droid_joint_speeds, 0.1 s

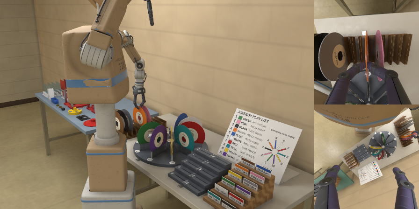R joints 160 -19 -123 51 60 106 -153, 237 57 790, 14 0 -99, 0 100 0, 126, tips 0 -74 146, 0 74 147. L joints 59 86 -119 80 -32 8 -57, 140 624 179, -4 -2 -100, 82 57 -5, 0, tips 0 7 145, 0 -6 146. Torso joints 737. Base. Camera 237 -1470 880, 1 95 -31, 100 -2 -1

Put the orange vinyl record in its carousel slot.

[0.00, 0.00, 0.00, 0.00, 0.00, 0.00, 0.00, 0.00, 0.000, 0.000, 0.000, 0.000, 0.000, 0.000, 0.17, 0.22, 0.13, 0.21, -0.30, -0.09, -0.11, 1.00, 0.000, 0.000, 0.000, 0.000, 0.000, 0.000, 0.000, 0.000, 0.000, 0.00]
